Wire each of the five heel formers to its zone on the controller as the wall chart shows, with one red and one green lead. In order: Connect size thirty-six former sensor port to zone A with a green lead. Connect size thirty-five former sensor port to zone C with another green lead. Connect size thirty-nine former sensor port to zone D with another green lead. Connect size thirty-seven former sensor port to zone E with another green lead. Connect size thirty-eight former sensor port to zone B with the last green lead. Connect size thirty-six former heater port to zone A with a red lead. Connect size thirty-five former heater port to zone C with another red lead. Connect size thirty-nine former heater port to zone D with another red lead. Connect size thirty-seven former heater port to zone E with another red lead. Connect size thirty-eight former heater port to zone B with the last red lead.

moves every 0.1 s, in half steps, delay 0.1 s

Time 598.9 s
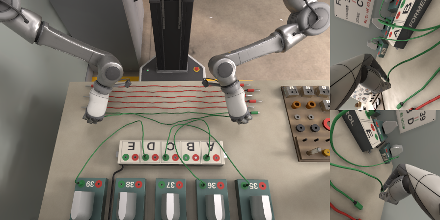C567 R417689324448585501494498400000t516538634i517562636m506548572r489545564e378591374 L563689320552585499499502600000t517462635i517438636m507452573r489456565e615634389

R519476478495502465500 L490476478496496534500
R516482482496502463500t501508498i501492498 L491482481498498535500
R515486484498502464500t501509497i501491497m500500499r500501499 L490486483498498535500
R515488484495504465500t501511497i502490497m500500498r500501498 L492488485496498534500t500493498i501507498r500499499e520492518
R516490482495504465500t501512497i502489496m500500497r500501498 L490488483496498536500t500493498i501506498m500500499
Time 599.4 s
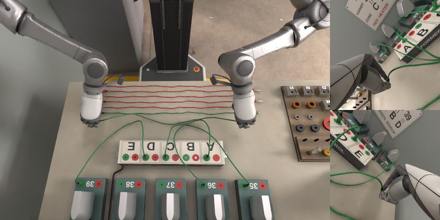C567 R423685318475597499491497400000t517538634i517562636m507548571r489545564e371588380 L559685315525597499495502600000t517462635i517438636m507452573r489456565e619633392

R516492480495502465500t501513496i502488495r500501498 L491492481498498537500t500492498i501508498
R521492479496502463500t501513496 L489494480498498535500t500491497i501509497m500500498r500500498
R519494478496502463500t501513496i502488496m500501499 L487494480496498534500t501490497i502510497m500500498r500499498
R521496479495502465500t501512496r500500499e490516514 L489496480496496534500t501489496i502511496m500499497r500499497
R521498479495502465500 L489496480498496535500t501487496i502512496
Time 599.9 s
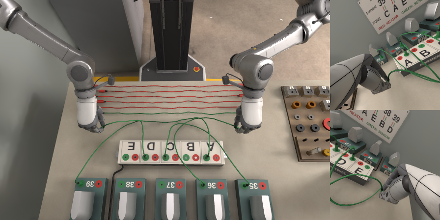C567 R430683311511599496487497401000t517539635i517561636m507549568r489546561e365591387 L554683308489599497492502600000t517461635i517439636m507452571r489454562e623634398

R518500480496502463500 L490500483498498535500t501489496i502511496
R513502483496504463500 L492504483496498534500t500492498i501507498
R513508485495504465500 L494510486496498534500t500491497i501508497
R513518485495502467500 L492516485497498532500t500490497i501509497e494518513
R510536486497502474500 L494532486499496527500t501488496i502510496e487524509
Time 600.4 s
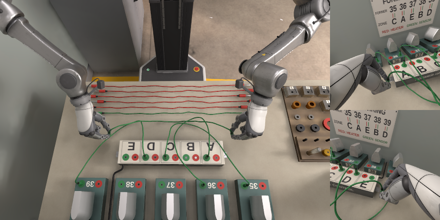C567 R436684305542590492484499401000t517539634i518561636m507549568r489546560e362602392 L550685303457590495489501599000t517462634i517439636m507451569r489454561e623638403

R510552488497502480500 L494548486498496522500t500492498i501507498e479532508
R507554491496502484500 L496552493498498516500t500491498i501508498e477532508
R503544497498502487500 L499544498499500510500t500490497i501510497
R506528502 L493528502498500506500t500492498i501509497
R514514502t501509498i501491497 L487512502t500493498i501508497
